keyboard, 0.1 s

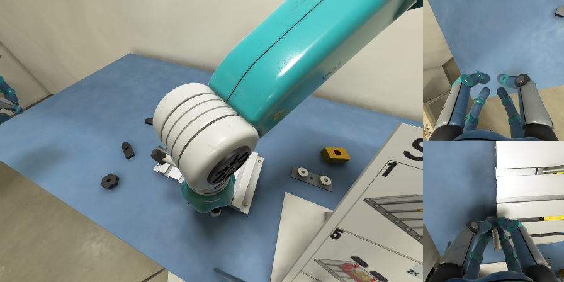R -3 316 102, 1 100 8, 95 -4 31, 2, tips 0 -7 123, 8 0 124, 0 9 123, -7 0 123. L -407 197 238, -16 87 47, 97 23 -9, 21, tips 0 17 123, 18 0 123, 0 -17 123, -18 0 123. Base. Head -6 52. Camera 353, 0 79 61, 100 0 0

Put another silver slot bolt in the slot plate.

R> d1 w3 l1 x2 index -1 0 -1 middle 0 -1 -1 ring 1 0 -1 L> x1
